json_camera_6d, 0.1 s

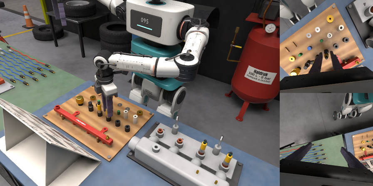R -453 -418 1112, -3 80 59, 54 51 -67, 128. L -144 83 881, -3 80 60, 51 53 -68, 34. Base. Camera 651, 4 -80 -60
{"right": {"position": [-0.453, -0.418, 1.112], "rotation": [0.842, -0.297, 0.451, 0.539, 0.514, -0.668], "gripper": 0.128}, "left": {"position": [-0.144, 0.083, 0.881], "rotation": [0.860, -0.282, 0.425, 0.510, 0.527, -0.680], "gripper": 0.034}, "base": [0.000, 0.000, 0.000]}

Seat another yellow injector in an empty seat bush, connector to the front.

{"right": {"position": [-0.453, -0.418, 1.112], "rotation": [0.842, -0.297, 0.451, 0.539, 0.514, -0.668], "gripper": 0.128}, "left": {"position": [-0.144, 0.083, 0.881], "rotation": [0.860, -0.282, 0.426, 0.510, 0.527, -0.680], "gripper": 0.000}, "base": [0.000, 0.000, 0.000]}
